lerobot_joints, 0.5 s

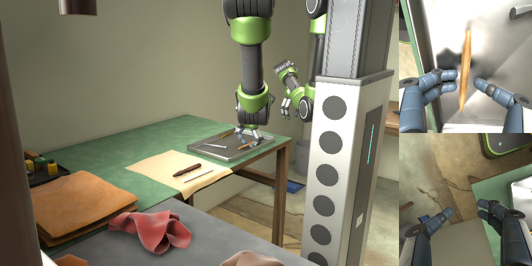R joints 38 -2 117 -36 -93 -124, 344 -506 106, 0 -1 -100, 22 98 -1, 44, tips 0 -31 145, 12 30 147, -12 30 147. L joints -61 22 68 -36 -71 -114, 399 -238 5, 0 -1 -100, 100 -3 0, 26, tips 0 22 129, 12 -21 131, -12 -21 131. Torso joints 619. Base. Camera -468 974 534, 66 -69 -30, -72 -69 -1
{"right_j1.pos": 37.6, "right_j2.pos": -2.4, "right_j3.pos": 116.5, "right_j4.pos": -36.0, "right_j5.pos": -93.4, "right_j6.pos": -123.8, "right_grip.pos": 35, "right_thumb_x.pos": 0.0, "right_thumb_y.pos": -30.9, "right_thumb_z.pos": 145.2, "right_index_x.pos": 11.5, "right_index_y.pos": 29.7, "right_index_z.pos": 146.5, "right_middle_x.pos": -11.5, "right_middle_y.pos": 29.7, "right_middle_z.pos": 146.5, "left_j1.pos": -61.5, "left_j2.pos": 21.7, "left_j3.pos": 68.3, "left_j4.pos": -35.8, "left_j5.pos": -70.6, "left_j6.pos": -113.8, "left_grip.pos": 20, "left_thumb_x.pos": 0.0, "left_thumb_y.pos": 21.9, "left_thumb_z.pos": 129.5, "left_index_x.pos": 11.5, "left_index_y.pos": -21.0, "left_index_z.pos": 130.8, "left_middle_x.pos": -11.5, "left_middle_y.pos": -21.0, "left_middle_z.pos": 130.6, "t1.pos": 619.4, "forward.pos": 0.0, "left.pos": 0.0, "turn_left.pos": 0.0}

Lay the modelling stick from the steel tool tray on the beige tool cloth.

{"right_j1.pos": 37.6, "right_j2.pos": -2.4, "right_j3.pos": 116.5, "right_j4.pos": -36.0, "right_j5.pos": -93.4, "right_j6.pos": -123.8, "right_grip.pos": 34, "right_thumb_x.pos": 0.0, "right_thumb_y.pos": -31.2, "right_thumb_z.pos": 145.2, "right_index_x.pos": 11.5, "right_index_y.pos": 29.5, "right_index_z.pos": 146.0, "right_middle_x.pos": -11.5, "right_middle_y.pos": 29.5, "right_middle_z.pos": 146.0, "left_j1.pos": -61.5, "left_j2.pos": 21.6, "left_j3.pos": 68.3, "left_j4.pos": -35.8, "left_j5.pos": -70.5, "left_j6.pos": -113.8, "left_grip.pos": 9, "left_thumb_x.pos": 0.0, "left_thumb_y.pos": 13.5, "left_thumb_z.pos": 129.4, "left_index_x.pos": 11.5, "left_index_y.pos": -12.9, "left_index_z.pos": 130.8, "left_middle_x.pos": -11.5, "left_middle_y.pos": -12.9, "left_middle_z.pos": 130.6, "t1.pos": 619.4, "forward.pos": 0.1, "left.pos": 0.0, "turn_left.pos": 0.0}
